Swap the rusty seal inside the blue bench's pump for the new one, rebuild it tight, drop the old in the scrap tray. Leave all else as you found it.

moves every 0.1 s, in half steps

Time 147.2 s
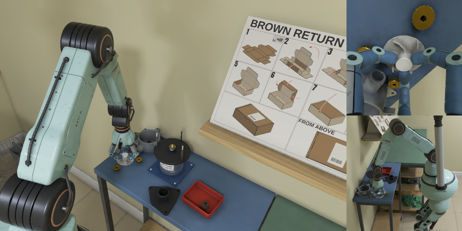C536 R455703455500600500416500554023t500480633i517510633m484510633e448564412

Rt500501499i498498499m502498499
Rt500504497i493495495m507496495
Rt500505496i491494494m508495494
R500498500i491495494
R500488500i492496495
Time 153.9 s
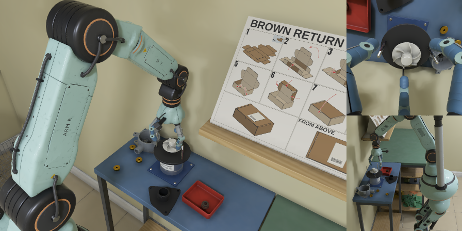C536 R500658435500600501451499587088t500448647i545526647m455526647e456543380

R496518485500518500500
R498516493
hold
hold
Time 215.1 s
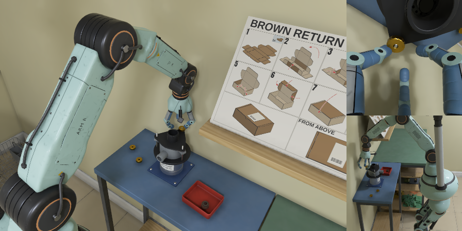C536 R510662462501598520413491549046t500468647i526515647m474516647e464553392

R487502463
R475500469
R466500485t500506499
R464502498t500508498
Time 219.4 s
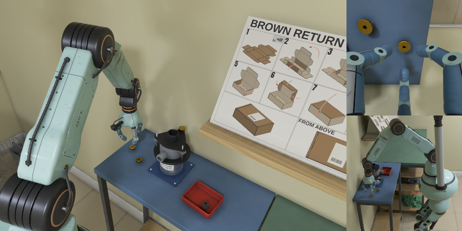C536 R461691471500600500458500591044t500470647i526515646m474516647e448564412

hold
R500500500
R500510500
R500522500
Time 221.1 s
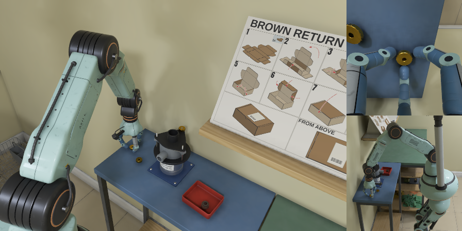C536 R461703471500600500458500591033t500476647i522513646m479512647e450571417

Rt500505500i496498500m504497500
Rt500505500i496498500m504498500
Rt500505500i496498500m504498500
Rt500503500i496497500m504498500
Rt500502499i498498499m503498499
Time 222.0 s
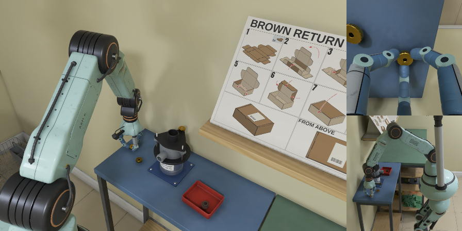C536 R461702471500600500458500591020t500483646i517510646m485509646e450571417

R500474500
R501448498
R504426495
R513406489
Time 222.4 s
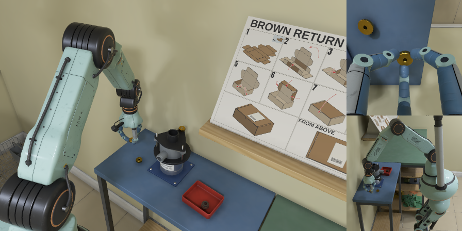C536 R461689470500600500458500591020t500483646i517510646m485509646e449564412

R524394481
R538396468499506502500
R551404461499512502500
R563414452499514502500
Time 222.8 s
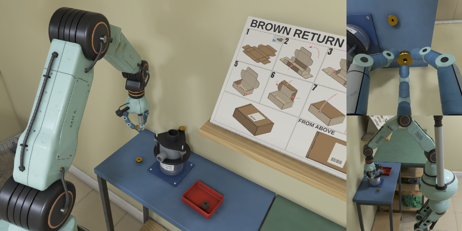C536 R471667463500600501463499593020t500483646i517510646m485509646e449552398

R569424446497514500500
R568434448498512499500
R563442452498510499500
R550458459498510499500
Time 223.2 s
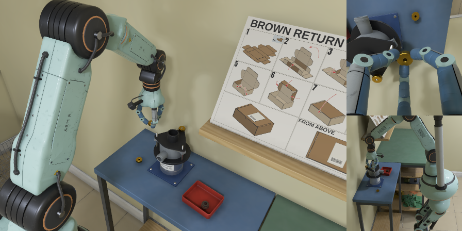C536 R485653452500600500472499596020t500483646i517510646m485509646e451545386

R536478472498508499500
R521508485
R508532496
R503534500
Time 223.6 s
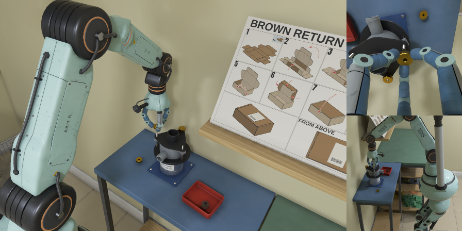C536 R489656449500600500474500597020t500483646i517510646m485509646e452545385

R500524500
R500512500
hold
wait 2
R501500498
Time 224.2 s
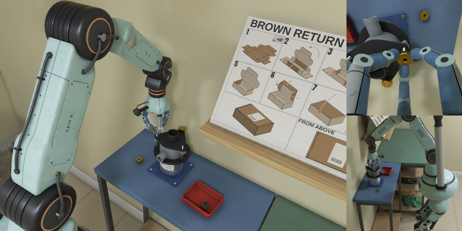C536 R489658449500600500474500597020t500483646i517510646m485509646e453546386

R501502496
R500506497
R500510500
R502512501
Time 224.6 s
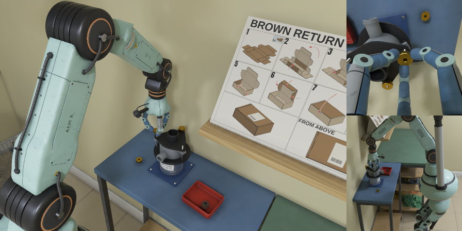C536 R489660448500600500474500597020t500483646i517510646m485509646e453546386

R500512500
R500510500
R500510500
R500508500
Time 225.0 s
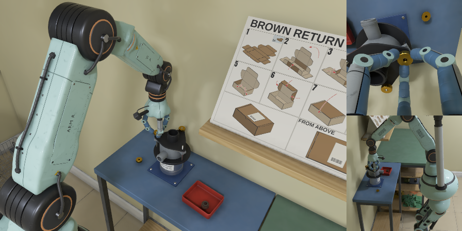C536 R489662448500600500474500597020t500483646i517510646m485509646e454547387

R500504500
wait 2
Rt500505498i494496497m506496497
Rt500501500i499500500m501500500
Rt500498500i502501500m498501500
Rt500496500i503502500m497502500
Rt500490500i508504500m492505500
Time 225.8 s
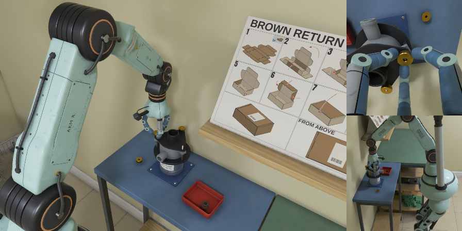C536 R489663448500600500474500597026t500480646i519511646m482510646e454547388

Rt500489500i509505500m491505500
Rt500492500i506503500
hold
hold
hold
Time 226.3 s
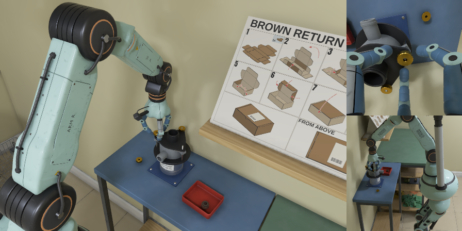C536 R489663448500600500474500597044t500470647i526515646m474515646e454547388

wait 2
R502498504
R505498514
R502498521
R495500524
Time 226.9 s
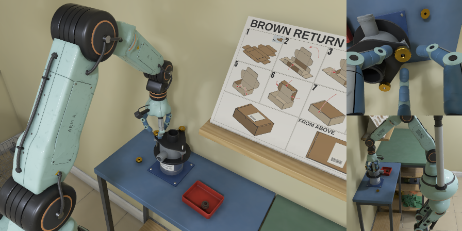C536 R489662451500600500474500597044t500470647i526515646m474515646e455548389

R486500519
R475500511502500501500
R469502509t500506499
R470500518t500509498
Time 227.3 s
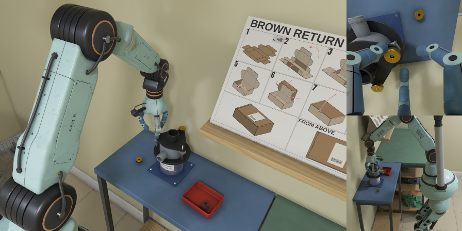C536 R485662453500600500474500597049t500462648i526515646m474515646e453548390

R477500528t500511498
R484500538t500513497
R499500542t500513497
R520502534t500503499
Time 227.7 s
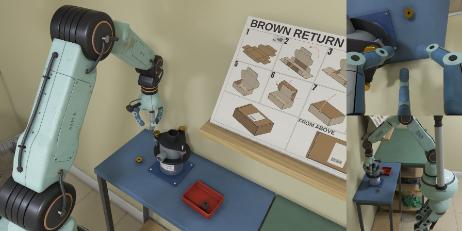C536 R482662460500600500474500597042t500474646i526515646m474515646e453550394

R539500518t500497501
R551500498t500495501
R543500479
R520500465
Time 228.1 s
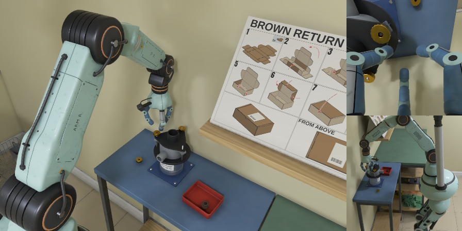C536 R491663461499600500474500597044t500471646i526515646m474515646e457552395

R496500462
R482500467
R473500476
R462500487
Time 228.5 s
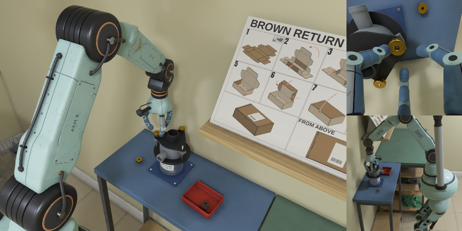C536 R489662453500600501474499596047t500466647i526515646m474515646e455549390

R460500503
R467500518t500507499
R478500531t500510498
R483500540t500512498
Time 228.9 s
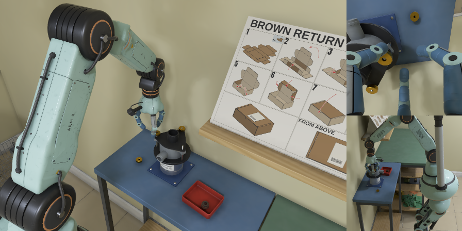C536 R482662455500600500474500597049t500463648i526515646m474515646e453548391

R496500542t500512497
R520502534t500504499
R539500521t500498500
R552500501t500496501
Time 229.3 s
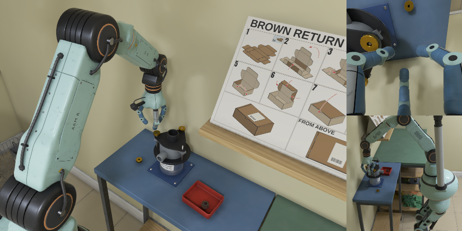C536 R484663462500600500474500597042t500474646i526515646m474515646e455552396

R544500480
R519502464
R496500462
R481498469
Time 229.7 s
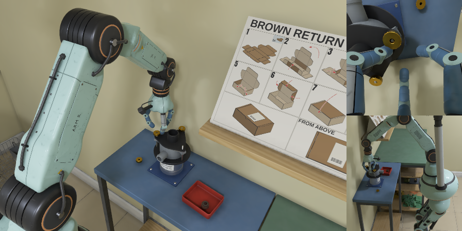C536 R491663457500600501474499597044t500471646i526515646m474515646e456550393

R473500476
R462500487
R460500503
R467500518t500508498
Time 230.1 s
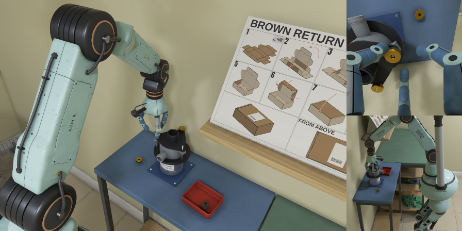C536 R485663453500600500474500596049t500463648i526515646m474515646e453548390

R476500529t500510498
R484500538t500512497
R499500542t500512497
R518502536t500503499
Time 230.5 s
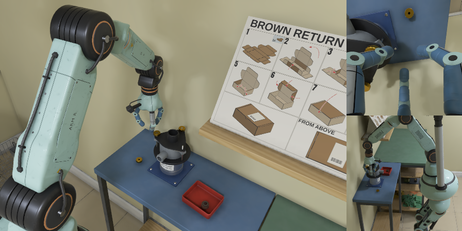C536 R482663460500600500474500597042t500473645i526515646m474515646e453550394

R539500521t500498501
R551500498t500496501
R544500487t500497501
R521500491
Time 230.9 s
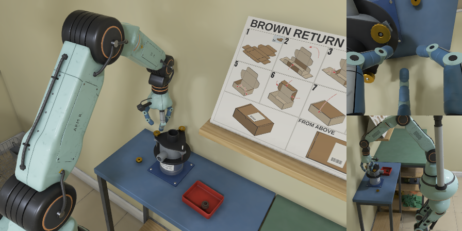C536 R491663461499600500474500597044t500471646i526515646m474515646e457553396

R507500498
hold
hold
R496500482
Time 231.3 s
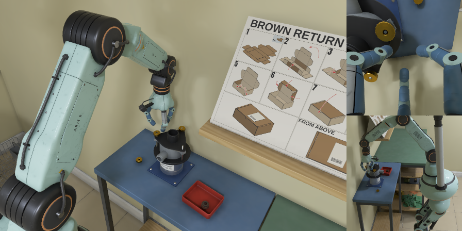C536 R492663461500600500474500597044t500470646i526515646m474515646e457553395

R490500466
R484500464
R478500472
R466500482
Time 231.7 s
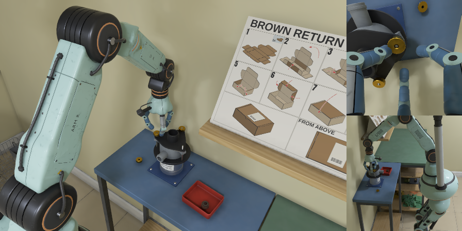C536 R490663454500600501474499596046t500468647i526515646m474515646e455549391

R458500497
R463500513t500506499
R476500527t500509498
R482500534t500510498
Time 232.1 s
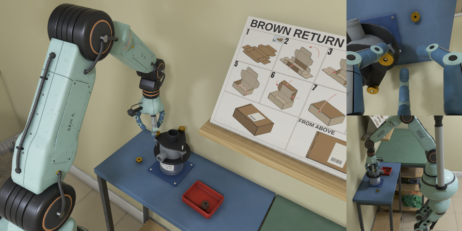C536 R482663455500600500474500597049t500463648i526515646m474515646e453548391

R490500540t500512497
R512500538
R532500531t500499500
R546500509500500500500
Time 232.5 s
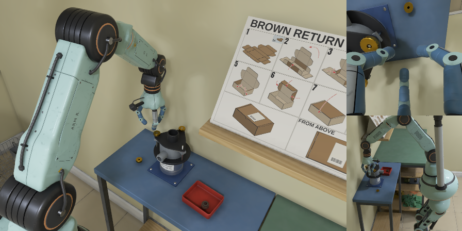C536 R483663462500600500474500597041t500474645i526515646m474515646e454552396

R549500487t500496501
R530500470
R504502461
R488500466
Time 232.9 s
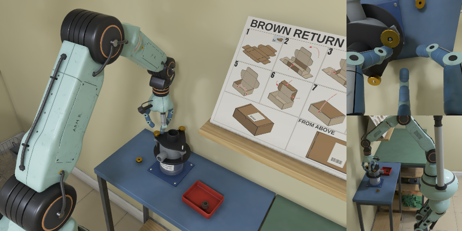C536 R491663458500600500474500597044t500470646i526515646m474515646e456551393

R477500473
R466500482
R458500497
R463500513t500506499
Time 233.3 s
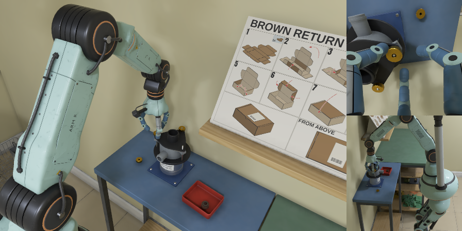C536 R486663453500600500474500596049t500463648i526515646m474515646e454548390

R474500526t500509498
R481500536t500511498
R490500540t500512497
R510500537t500508498
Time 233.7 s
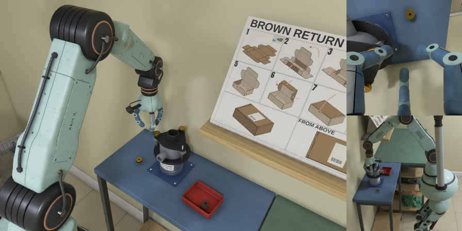C536 R481663459500600500474500597043t500472646i526515646m474515646e453550394

R532500528t500499500
R547500507
R549500487t500496501
R530500470
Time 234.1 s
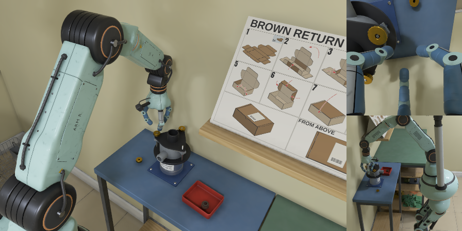C536 R490663461500600500474500597043t500471646i526515646m474515646e457553396

R503500462
R488500466
R477500473
R466502482
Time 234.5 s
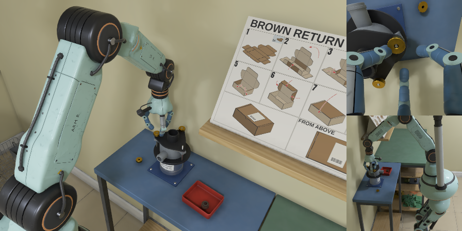C536 R490663454500600500474500596046t500468647i526515646m474515646e455549391

R458500497
R463500513t500506499
R474500526t500509498
R481500536t500511498
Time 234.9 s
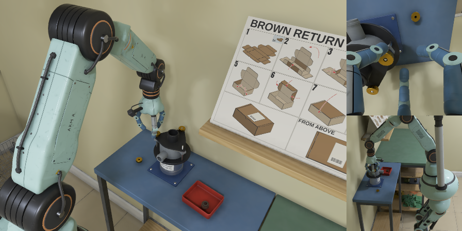C536 R482663455500600500474500597049t500463648i526515646m474515646e453548391

R490500540t500512497
R512500538t500508498
R532500528t500499500
R547500507
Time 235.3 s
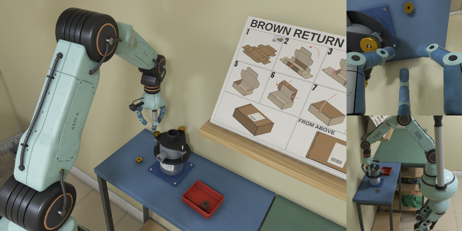C536 R485663462500600500474500597042t500474645i526515646m474515646e454552396

R551500491t500496501
R533500489
hold
hold
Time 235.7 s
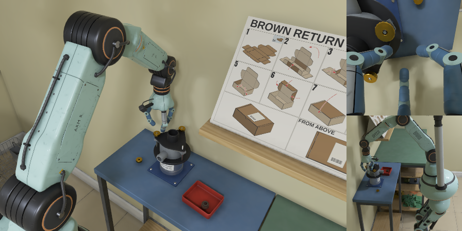C536 R492663461500600500474500597044t500470646i526515646m474515646e457553396

hold
R497500480
R494500464
R487500463
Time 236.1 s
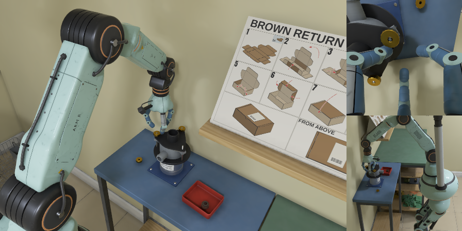C536 R491663457500600500474500597044t500470646i526515646m474515646e456551393

R477500473
R466500485
R460500498
R465500511t500507499
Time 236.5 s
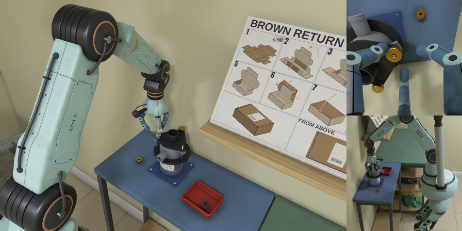C536 R487663453500600500474500596049t500463648i526515646m474515646e454548390

R474500526t500509498
R481500536t500511498
R490500540t500512497
R512502538t500507498
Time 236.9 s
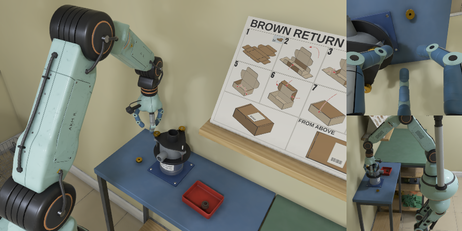C536 R481663459500600500474500597043t500472646i526515646m474515646e453550394

R533500529t500499500
R547500507t500496501
R549500487
R528500471
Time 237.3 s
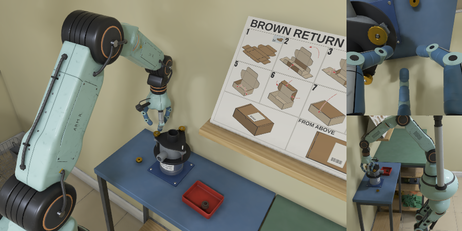C536 R489663462500600500474500597043t500471646i526515646m474515646e457553396

R503500462
R486500465
R478500472
R466500482
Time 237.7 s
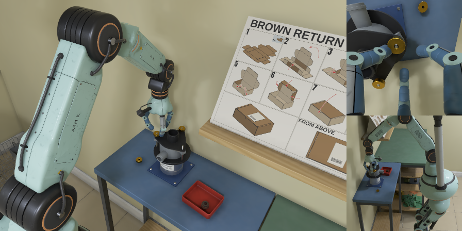C536 R490663454500600500474500596046t500468647i526515646m474515646e456549391

R458500497
R463500513t500506499
R474500526t500509498
R482500534t500510498
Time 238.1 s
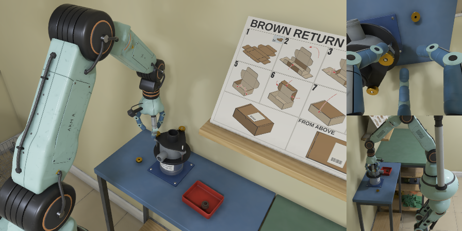C536 R482663455500600500474500597049t500463648i526515646m474515646e453548391

R490500540t500512498
R510500540
R532500531t500499500
R547500507
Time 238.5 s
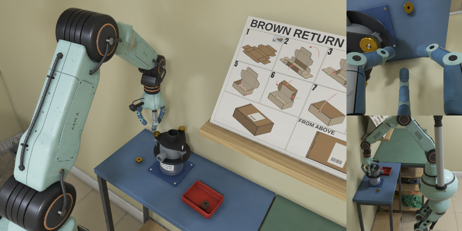C536 R485663462500600500474500597042t500474646i526515646m474515646e454552396

R549500487
R530500470t500498500
R504500461
R486500465
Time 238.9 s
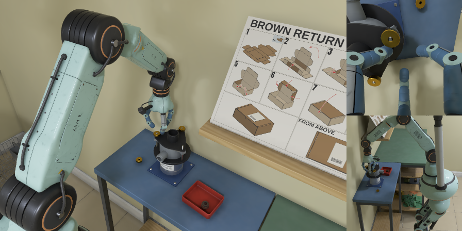C536 R491663457500600500474500597044t500470646i526515646m474515646e457551393

R477500473
R466500482
R460500493t500503500
R474500488
